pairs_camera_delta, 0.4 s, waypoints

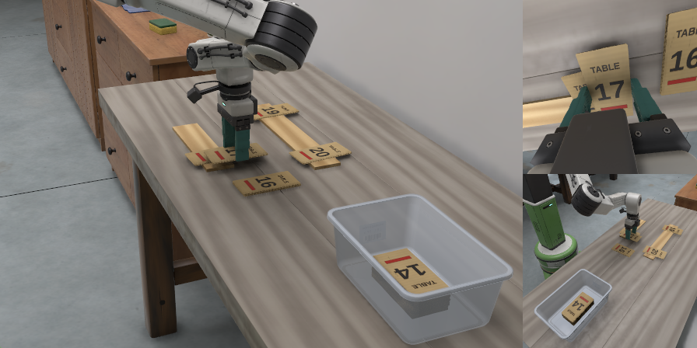R -56 -56 1627, 0 90 44, 39 40 -83, 66. Base. Camera 1498, 0 -90 -44

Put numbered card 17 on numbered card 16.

position x=+28 y=+19 z=-40 rotation rx=-0.3 ry=-0.6 rz=-0.2 grip=-2 | base forward=+0 left=+0 turn_left=+0.0
